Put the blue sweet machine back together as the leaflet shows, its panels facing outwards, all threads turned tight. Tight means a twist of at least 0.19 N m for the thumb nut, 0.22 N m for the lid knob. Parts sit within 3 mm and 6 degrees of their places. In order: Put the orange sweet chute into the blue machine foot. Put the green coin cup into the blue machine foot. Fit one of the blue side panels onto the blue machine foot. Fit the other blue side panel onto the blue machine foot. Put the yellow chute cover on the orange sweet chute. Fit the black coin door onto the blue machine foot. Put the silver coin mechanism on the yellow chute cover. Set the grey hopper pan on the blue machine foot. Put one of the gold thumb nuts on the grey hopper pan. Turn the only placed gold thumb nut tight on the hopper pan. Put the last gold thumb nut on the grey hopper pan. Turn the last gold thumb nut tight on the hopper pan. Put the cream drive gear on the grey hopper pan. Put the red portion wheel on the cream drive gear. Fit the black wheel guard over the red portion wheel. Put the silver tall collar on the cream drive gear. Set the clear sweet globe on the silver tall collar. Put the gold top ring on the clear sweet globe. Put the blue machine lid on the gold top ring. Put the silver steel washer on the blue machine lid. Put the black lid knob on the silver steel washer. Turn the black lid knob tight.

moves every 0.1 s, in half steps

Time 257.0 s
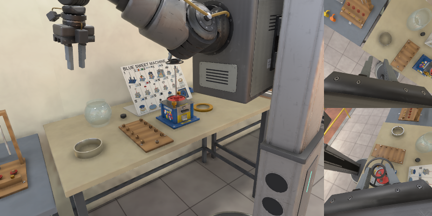C522 R512548511469574440411500546041e596499565 L429534424481598508559505580030e439460358

R504534505484500509500
R506554506485500508500
R504562505
R500568500
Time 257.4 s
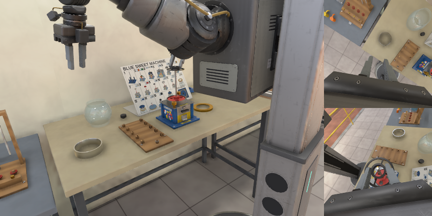C522 R513558512466568435411500546041e600508566 L429534424480598508559505580030e439460358

R499568497
R499568497
R500568500
R502568501
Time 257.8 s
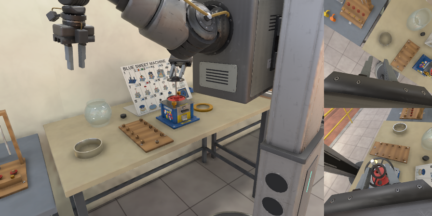C522 R513572512466568435411500546041e599515565 L429534424480598508559505580030e439460358

R502568501
R500568500
R500568500
R500562500
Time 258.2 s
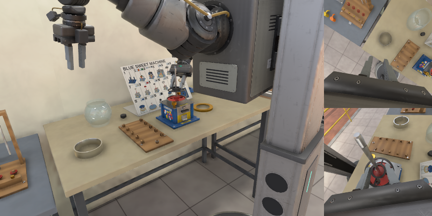C522 R513585512467568435411500546041e598523565 L429534424481598508559505580030e439460358

R500552500
R500536500
R503522499
R499508497
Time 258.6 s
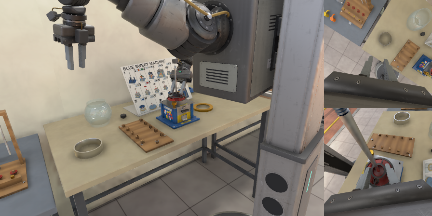C522 R513591512466568435411500546041e597527564 L429534424480598508559505580030e439460358

R497504494
R497504494505500498500
R499508497509500496500
R500510500512500495500
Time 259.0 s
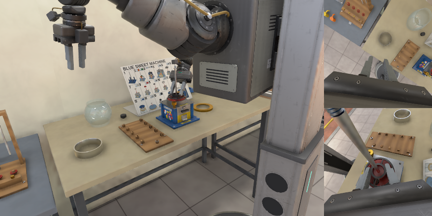C522 R512592511468571437411500546041e596526564 L429534424480598508559505580030e439460358

R502508501512500495500
hold
R501504503504500497500
hold
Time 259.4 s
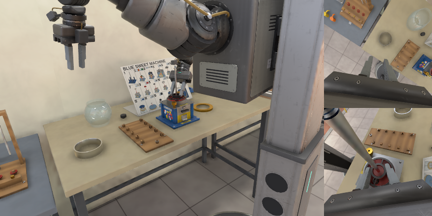C522 R512593511469574441411500546041e594525564 L429534424480598508559505580030e439460358

R500502500
hold
R500502500
R500506500
R500510500
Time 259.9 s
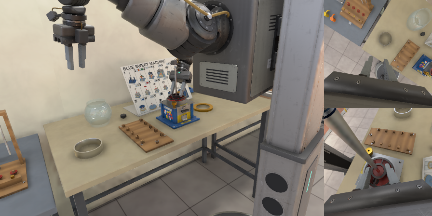C522 R512593511469575441411500546041e593525564 L429534424480598508559505580030e439460358

R501512498
R500512500
hold
hold
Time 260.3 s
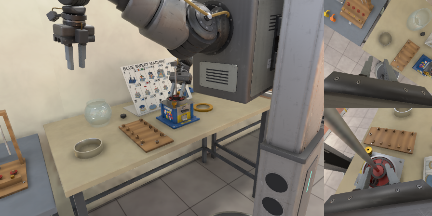C522 R512594511469574441411500546041e593526563 L429534424480598508559505580030e439460358

R501502498500500500510
hold
hold
R500502500
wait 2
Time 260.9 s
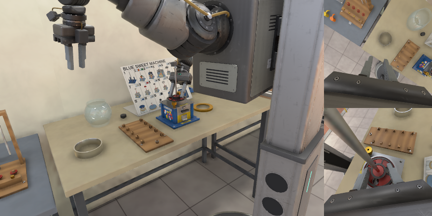C522 R512595511469574441411500546051e593526563 L429534424481598508559505580030e439460358

R507484513 L488522514504508502492
R514464525 L476546528504514505500
R519448537503502499500 L465576536508518507500
R523444542507502499500 L463596535510516507500
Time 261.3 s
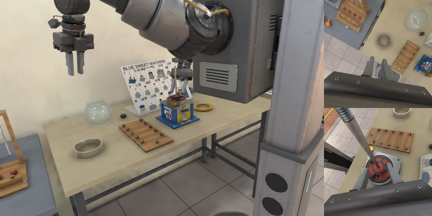C522 R515589515469575441411500546051e597522565 L425541428479597512565505576022e436464360

R534438550519502494500e532430508 L463612530511510508500
R546432554532502492500e532416508 L465618522511504508500
R560430557537504490500e539410503 L469620515511494508500e462592511
R573428558535504489500 L471622512511484508500e461600513
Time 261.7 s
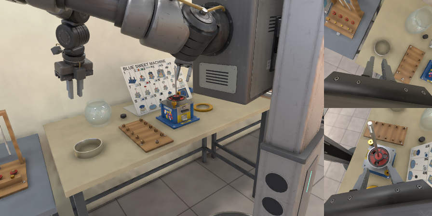C522 R523575526471585456412495548051e604507566 L418564433475595520568503574022e428479363

R581432557531504489500 L477622508511472508500e467598523
R583434556527506492500 L480624503510462510500e474588536
R588436556524508493500 L484622500509452512500e477586547
R588436556523508492500e576434482 L486614497508446511500e478578561
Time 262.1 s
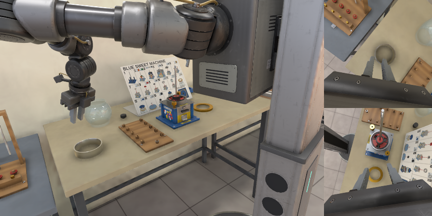C522 R539562536475593474414490550051e618494565 L414588434464592518548502588022e423497370

R586438555521510491500e578418474 L488592496507452508500
R585436557521514491500e576412464 L490568497505460507500
R585434557524518490500e572416459 L494540499503476504500
R585434557526522489500e563420455 L498518499501488503500
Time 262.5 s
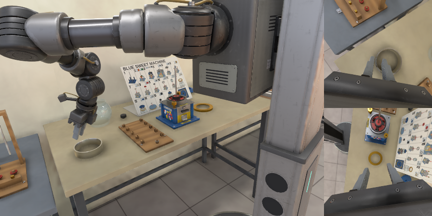C522 R556549548478597491418487556051e632479558 L412602434456589510523500597022e421506380

R587436558530528487500e553418449
R583440556531532485500e538418446 L501504498
R571450550527530483500e521434457
R553464537522524485500
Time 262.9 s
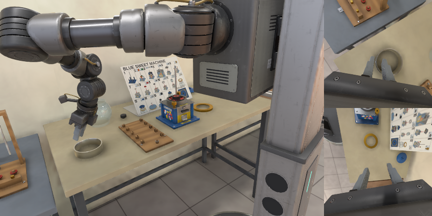C522 R572537558487598513429482568051e641464549 L412602434455589509521500598022e421506381

R531482523515514490500
hold
hold
hold
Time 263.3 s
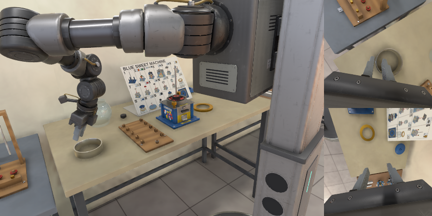C522 R576534561493598520432481571051e641462547 L412602434456589509521500598022e421506381

hold
hold
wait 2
L500520500
L501540498
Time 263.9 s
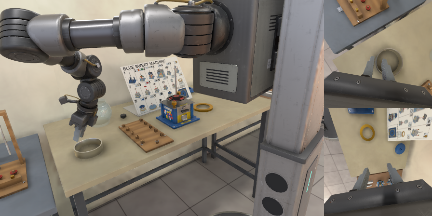C522 R576534561493598520432481571051e641462547 L412605434456589509521500598022e421507381

L499558497
L498562499
L498556499e499548493
L497546501e502544492
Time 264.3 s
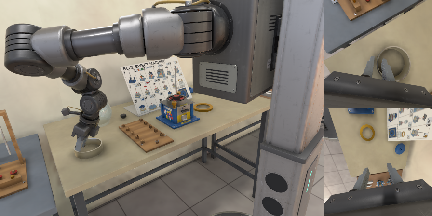C522 R576534561493598520432481571051e641462547 L412615434456589509521500598022e421515382

L496536500
L495528502
L497518501
hold
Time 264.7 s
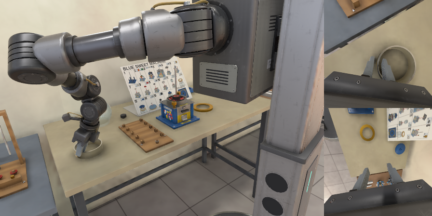C522 R576534561493598520432481571051e641462547 L411620434456589509521500598022e421520382

hold
hold
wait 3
L500502500500500500478
hold
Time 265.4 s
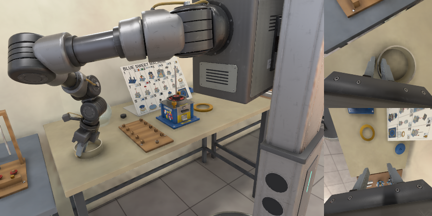C522 R576534561493598520432481571051e641462547 L411620434456589509521500598011e421520382

hold
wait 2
L500502500
hold
hold
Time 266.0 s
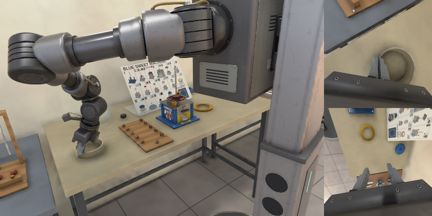C522 R576534561493598520432481571051e641462547 L411620434455589509521500598004e421520382

L501482503501502498500
L505460507501508498500
L516432520500516500500
L531418530500522500500
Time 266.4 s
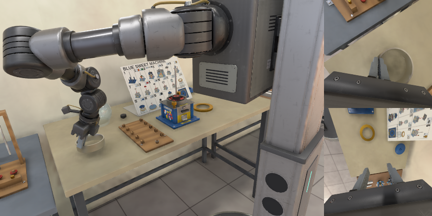C522 R576534561493598520432481571051e641462547 L413611436457589513528500596004e421516380

L543408546500526500500e498444521
L550408554500528500500e499440536
L558412561500528500500e503436549
L562416563500526500500
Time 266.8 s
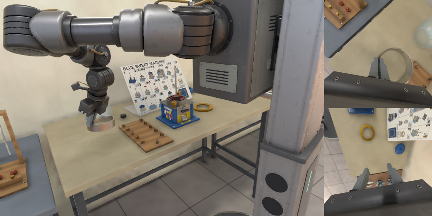C522 R576534561493598520432481571051e641462547 L423593446460589520545500589004e421504386

L565422565500526500500e513428568
L567424566500524500500e518420571
L569426567500524500500e525422572
L572428568500524500500e534418575
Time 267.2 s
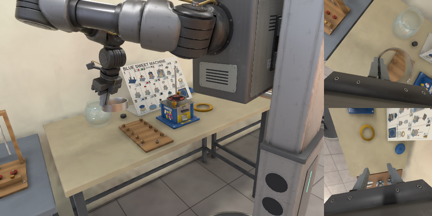C522 R576534561493598520432481571051e641462547 L436578459463589527560500580004e425490400

L572432568500522500500e541414572
L574432569500522500500e545418568
L577434569501522498500e546432559
L577434569501522498500
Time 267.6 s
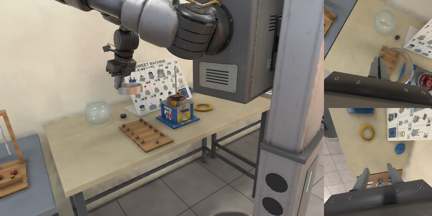C522 R576534561493598520432481571051e641462547 L451564473468589532571500570004e433474414

L577434569501522498500
L577436569502522501500
L579436568502522501500
L582436567500522500500
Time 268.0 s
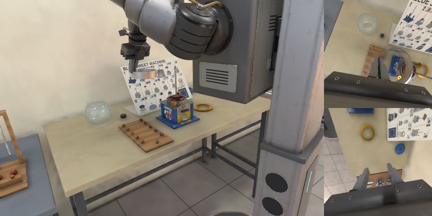C522 R576534561493598520432481571051e641462547 L467551486473589536581501559004e443464424

L581440564501524498500e555456537
L581446564501524498500
L578462558503522499500
L577478555501520498500
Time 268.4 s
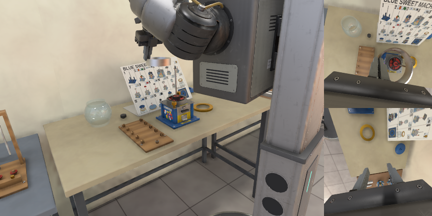C522 R576534561493598520432481571051e641462547 L483542498479589540589500546004e454457432

L578496553500520500500
L576510552500520500500
L566518542502518501500
L549518531503516499500
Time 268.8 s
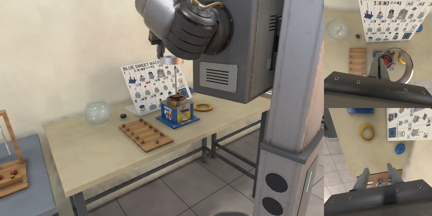C522 R576534561493598520432481571051e641462547 L497543507484589542594501534004e463458442

L529512518
L512506507501504498500
hold
hold
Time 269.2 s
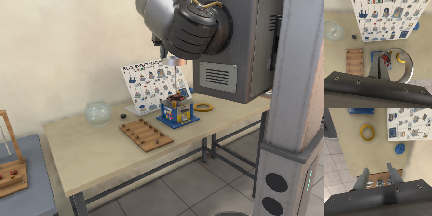C522 R576534561493598520432481571051e641462547 L499544509486589543595500531004e465460445

hold
hold
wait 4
L500520504507500492500e483514498
L500540509512500486500
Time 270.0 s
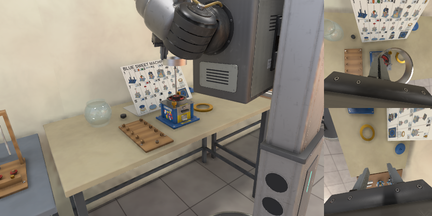C522 R576534561493598520432481571051e641462547 L499546510488588545595497531004e464460445

L499560506
L497566501
L500568500
R503502499 L502570501
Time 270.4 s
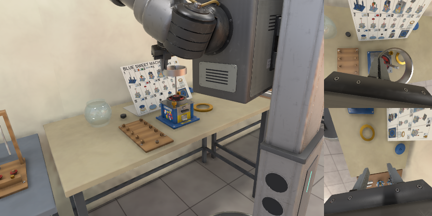C522 R576534561493598520432481571051e641462547 L499559510491587548595493531004e459470448

L503568499
L501570498501500498500
L498570499
L498570499e498548517
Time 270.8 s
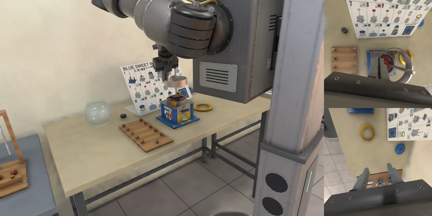C522 R576534561493598520432481571051e641462547 L499573510491587548595492531004e458481452

L500570500e501552519
L503568499e499550515
L501564498e499554515
L501554498
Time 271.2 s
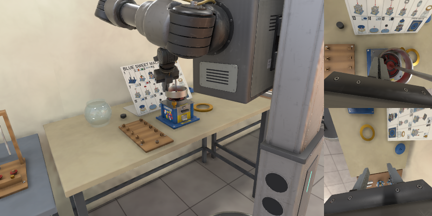C522 R576534561493598520432481571051e641462547 L499586510491587548595493531004e458491456

L501538498
L501524498
L500514500
L500514500
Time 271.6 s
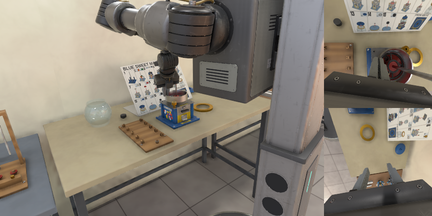C522 R576534561493598520432481571051e641462547 L499591510491587548595493531004e458496457

L500516500
L500520500
L501518498
L501516498
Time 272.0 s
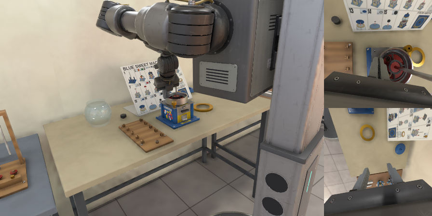C522 R576534561493598520432481571051e641462547 L499594510491587548595492531004e457499457

hold
L498504499
hold
hold
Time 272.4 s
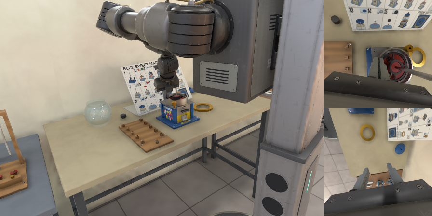C522 R576534561493598520432481571051e641462547 L499595510491587548595492531004e457500457

L500502500500500500510
hold
hold
hold
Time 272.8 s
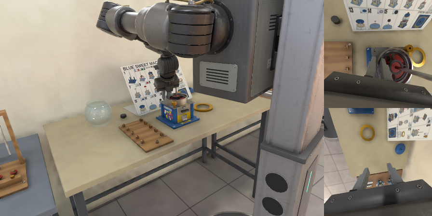C522 R576534561493598520432481571051e641462547 L499595510491587548595493531014e457500457

hold
hold
L501482489
L504460480
L504442471
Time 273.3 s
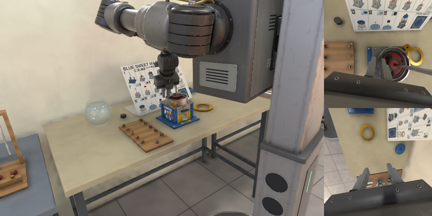C522 R576534561493598520432481571051e641462547 L500590508491587548595492531014e457497456

L503440470
L490444472
L476452478497500501500e487446470
L458460484e475458462
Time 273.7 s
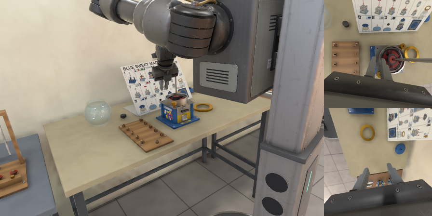C522 R576534561493598520432481571051e641462547 L497579503491587548595493531014e455487452

L444466490497498501500
L427472497496496500500
L410480503496494500500
L395488509496494500500
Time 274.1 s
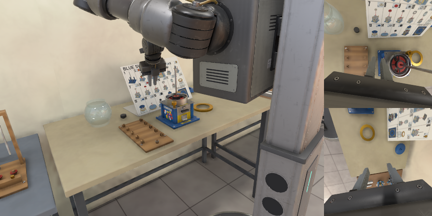C522 R576534561493598520432481571051e641462547 L482573503489589545594494534014e447482442

L386496513493492501500
L383504514493490501500
L383510514493488501500e475510466
L383516514493488501500e481512476
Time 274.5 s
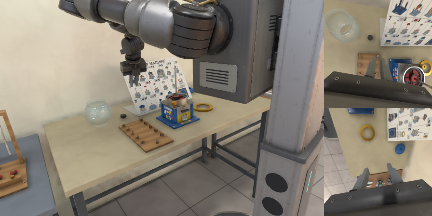C522 R576534561493598520432481571051e641462547 L459574506487591540591496540014e439484432

L384516517493488501500
L386518518493488501500
L386518518493488501500
L385516520493488501500
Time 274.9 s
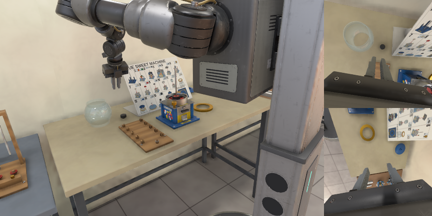C522 R576534561493598520432481571051e641462547 L436577509484593533588498548014e437488431

L386514522496490500500
L389512524496490500500
L397512522496492500500
L415508518497494501500
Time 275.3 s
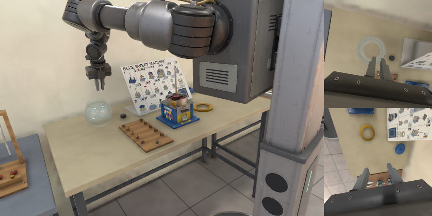C522 R576534561493598520432481571051e641462547 L414579514483594529585499553014e439493436

L439506512499496502500
L467504507
L485504503
hold
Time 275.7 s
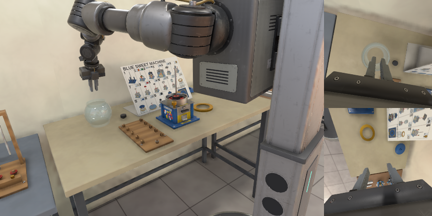C522 R576534561493598520432481571051e641462547 L408580515482594529584500554014e441496439

hold
hold
hold
L500500500
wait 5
L500502500
hold
hold
L500510500500500500540
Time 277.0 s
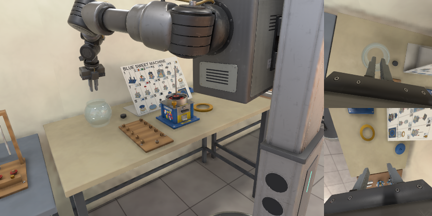C522 R576534561493598520432481571051e641462547 L408580516482594529584500554014e441496439

L501516498500498500540
L501522498500498500540
L501520498500500500540
L500520500500500500540
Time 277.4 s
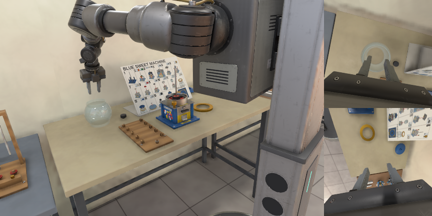C522 R576534561493598520432481571051e641462547 L408583515481594529584500555044e440499439

L501520498500500500540
L501522498500500500540
L499522497500500500538
L498520499
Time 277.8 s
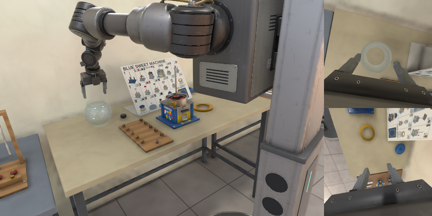C522 R576534561493598520432481571051e641462547 L408587515481594528584500555101e440501440

L501520498
L501522498
L501524498
L500526500
